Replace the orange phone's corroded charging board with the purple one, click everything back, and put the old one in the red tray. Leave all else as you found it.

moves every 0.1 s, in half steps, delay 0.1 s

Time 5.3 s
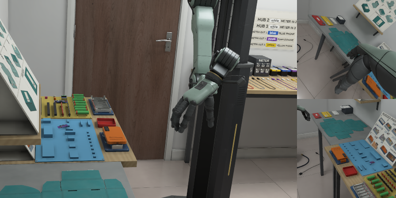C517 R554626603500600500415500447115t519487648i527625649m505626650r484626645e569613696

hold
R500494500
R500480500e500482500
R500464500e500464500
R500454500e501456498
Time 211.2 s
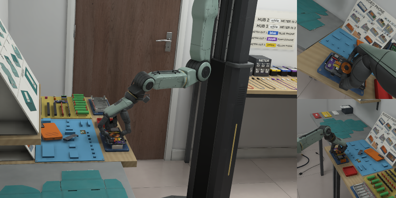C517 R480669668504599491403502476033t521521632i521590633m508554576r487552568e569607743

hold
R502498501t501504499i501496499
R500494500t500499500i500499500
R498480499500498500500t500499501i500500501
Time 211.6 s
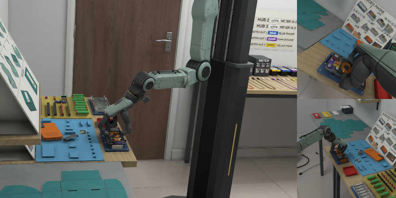C517 R480669668504599491403502475032t521521633i522591633m508554576r487552568e569606743

R491464500502496501500t499498502i499501502
R463466500505490503500t499497504i499503504m500499503r500499503
R434476499507484504500m500499507r500498506
R417482496510482503500m500500507r500499506
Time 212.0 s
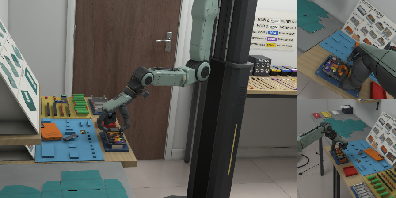C517 R475662668503600493405501470036t520518636i521593636m508553577r487551570e565607739

R417486496511480504500i500501501m500500507r500499506
R435488497509484505500m500500506r500499505
R458492501504490505500t500500499m500499506r500498505
R480496503
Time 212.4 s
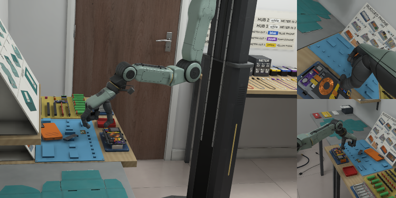C517 R459660667501600500409501458037t520518637i521594638m508553587r487549577e554606732

hold
hold
hold
Rt501498503i499504504
Rt503488510i498514510
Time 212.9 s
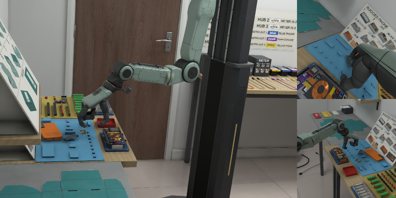C517 R457659668500600500410500457037t520518636i521595638m508552589r487548580e554606732

Rt500479512i499523510
Rt498476508i500523505
Rt500483502
Rt499492499i501505499
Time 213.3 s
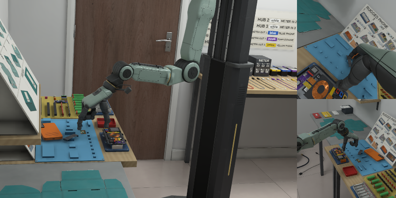C517 R457659668500600500410500457076t520493649i519623649m508552589r487548580e554606732

Rt499496499
hold
Ri500501500
hold
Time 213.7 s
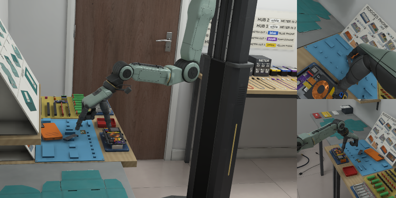C517 R457659668500600500410500457083t520487647i520625648m508552589r487548580e554606732

R497500498500496500500t500503501i500490502
R488502498500490500500t500506501i500488502
R476502498500482500500t500509501i500490501
R466504499500474500500t500510501i500493500
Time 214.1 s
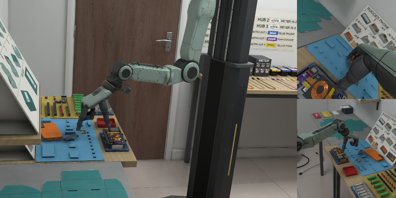C517 R455660667500600500412500452073t520492649i520614650m508552589r487548580e551606731

R458504497500468500500t500510500i500492500
R455504498500466500500t500510500i500496500
R455504498499466502500t500509500i500496500
R455506498497466501500t500503500i500497500
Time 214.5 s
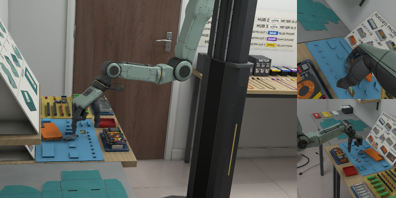C517 R446661667500600501426500432056t520505649i520607650m508552589r487548580e541603728

R455508498497468501500t500499500i499500500
R458514497500470500500t500507500i500493500m500500499r500500499
R467522497500474500500t500501500i500499500m499500500r500500501
R478526499499482502500t500504500i501496500r500500499
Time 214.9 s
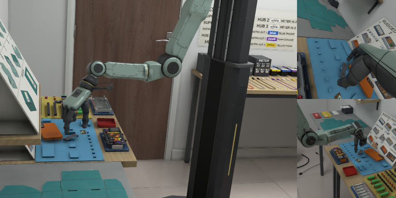C517 R437664666500600500445500416049t520510649i519602650m508552589r487548579e528599725

R491524500499490502500t500498500i500502500m500500501r500500501
R497510501
hold
R500500500
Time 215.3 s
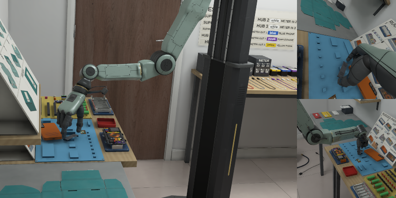C517 R435667666499600499451499413050t520509649i520603650m508552590r487548580e525598725

hold
R500504500
R500512500
R499518497501502498500
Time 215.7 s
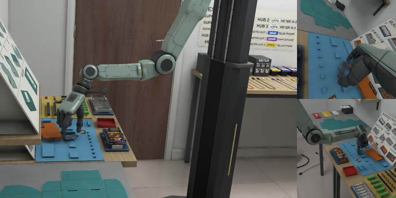C517 R435668666499600499451499413050t520508649i520603650m508552590r487548580e525598724

R499520497
R498516499
R500508500
hold
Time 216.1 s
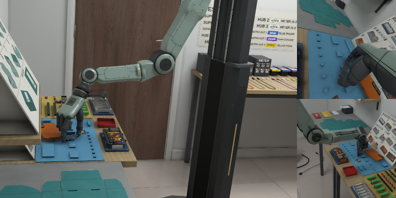C517 R434672665500600500450500413050t520508649i520603650m508552590r487548580e524597724

hold
Rt500503500i500497500
Rt500507500i500494500
Rt500510500i500491500
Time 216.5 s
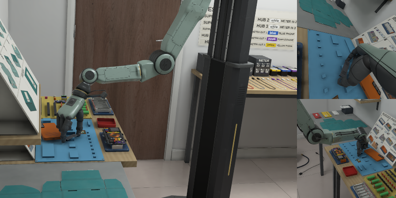C517 R435672665500600500450500413046t520511649i520600650m508552590r487548580e524597724

Rt500502500i500498500m500500499r500500499
Rt500506499i501493499m500500497r500500497
Rt500512499i501487499m500499496r500500496
Rt500514499i501486499m500500496r500500496
Rt500517498i501484498m500500496r500500496
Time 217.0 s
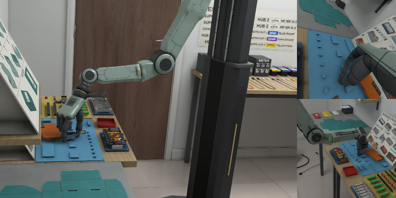C517 R435672665500600500450500413042t520514649i520597650m508552586r487548577e524597724

R500494500t501518498m500500496r500500497
R500486500m500500496r500500497
R500482500m500500496r500501497
R500482500
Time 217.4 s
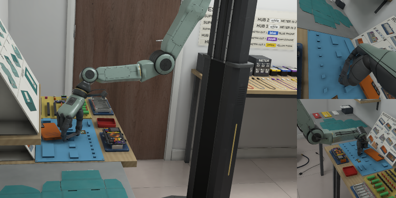C517 R435670665500600500450500413042t519514649i519597650m508552581r487548573e525597724

R500488500t501516499m500500496r500501497
hold
Rm500501498r500501498
hold
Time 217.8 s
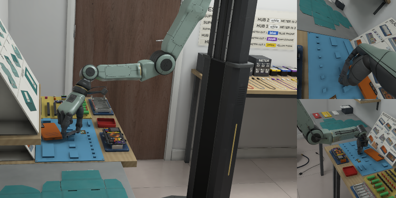C517 R435668665500600500450500413042t519514649i519597650m508553577r487550569e525598724

R500498500m500502499r500502498
R508484498500504500500
R522468494500510500500
R545470489500522500500
R569482484500532500500
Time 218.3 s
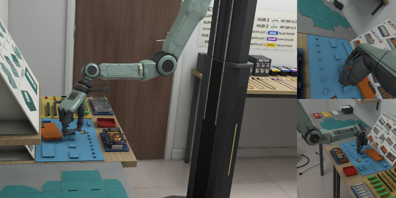C517 R438664664500600500445500417043t519514649i519597650m508554576r487552567e532600725

R580494481500536500500
R583498480500538500500
R581502479498538499500
R580502481500538500500
